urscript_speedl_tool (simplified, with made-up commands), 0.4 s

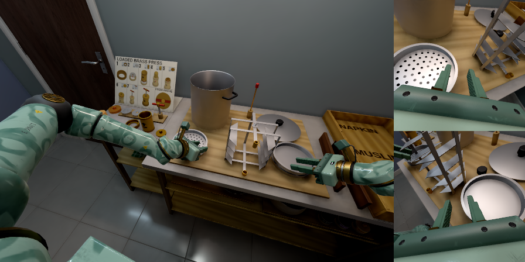R 373 484 344, -53 58 62, 76 0 65, 36. L 17 498 443, 57 57 59, 72 -1 -70, 36. Base. Camera 1412, 0 68 73, 100 0 0

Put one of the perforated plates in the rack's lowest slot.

right: speedl(in_tool([0.000, 0.000, 0.000, 0.00, 0.00, 0.00]), a=5)
right: rq_move(173)
left: speedl(in_tool([-0.051, -0.004, 0.076, 0.00, 0.00, 0.00]), a=5)
left: rq_move(172)
set_base([0.000, 0.000, 0.000])
